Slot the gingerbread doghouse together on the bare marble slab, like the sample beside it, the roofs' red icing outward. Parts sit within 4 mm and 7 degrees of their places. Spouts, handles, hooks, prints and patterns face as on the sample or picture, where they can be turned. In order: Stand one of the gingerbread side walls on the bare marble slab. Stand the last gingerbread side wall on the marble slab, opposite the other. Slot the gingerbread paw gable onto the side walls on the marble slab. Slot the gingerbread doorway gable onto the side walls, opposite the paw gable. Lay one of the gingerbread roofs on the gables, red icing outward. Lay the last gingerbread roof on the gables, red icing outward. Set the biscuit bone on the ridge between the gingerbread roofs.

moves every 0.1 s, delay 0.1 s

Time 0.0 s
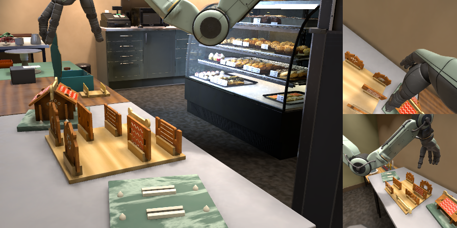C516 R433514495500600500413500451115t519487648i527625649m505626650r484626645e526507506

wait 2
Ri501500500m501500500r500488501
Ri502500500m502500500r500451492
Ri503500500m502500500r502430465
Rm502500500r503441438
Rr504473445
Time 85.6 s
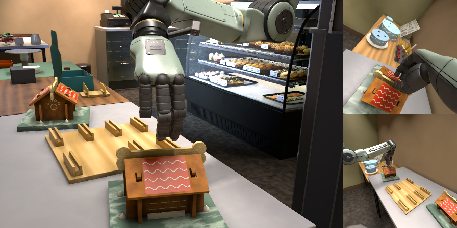C516 R497544401500600495517495402013t519540649i531572650m508572650r487549578e559502477

R522470520t500489500i500511500m500511500
R520474518t500489500i500511500m500511500
R517479515t500491500i500509500m500509500
R512486511
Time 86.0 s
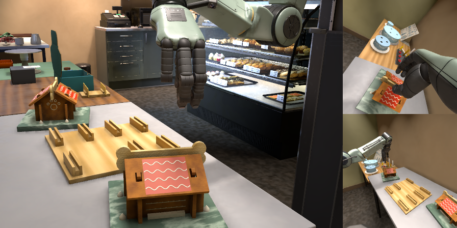C516 R506531409500600495517495402039t519527649i531585650m508585650r487549580e566505482

R507491507
R504495504
hold
hold
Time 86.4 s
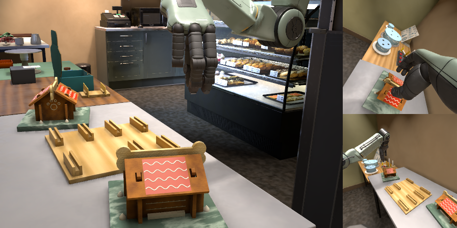C516 R510526413500600495517495401049t519522649i531590650m508591650r487549580e568506484

hold
hold
hold
hold
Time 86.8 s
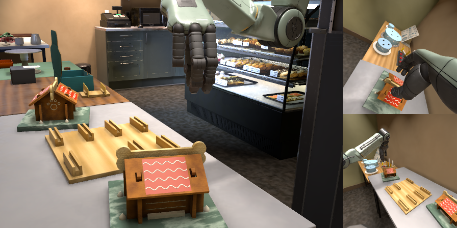C516 R510527413501600496517496401049t519522649i531590650m508591650r487549580e568506484

hold
hold
hold
hold
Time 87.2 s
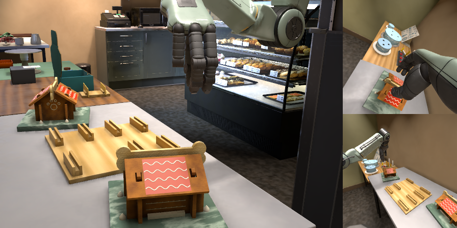C516 R510527413501600496517496401049t519522649i531590650m508591650r487549580e568506483

hold
hold
hold
hold
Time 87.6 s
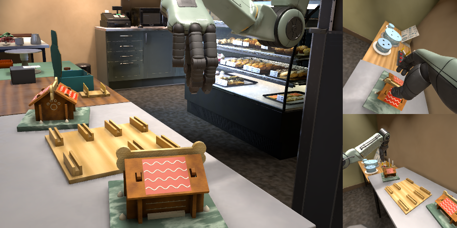C516 R510527413501600496517496401049t519522649i531590650m508591650r487549580e568506483

done
